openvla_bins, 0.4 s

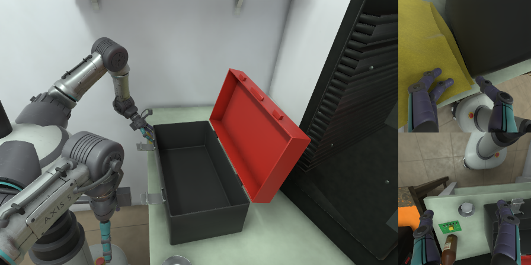R -158 174 454, -6 82 57, -18 -57 80, 83, tips 0 -50 96, 8 49 97, -8 49 97. L -178 23 985, 64 76 11, -16 27 -95, 38, tips 0 21 96, 8 -36 97, -8 -20 97. Camera 634, 6 -82 -57

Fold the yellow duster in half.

128 128 128 128 128 128 255 128 128 128 128 128 128 128 128 128 131 112 135 141 110 131 135 128 128 128 128 128 128 128 128 128
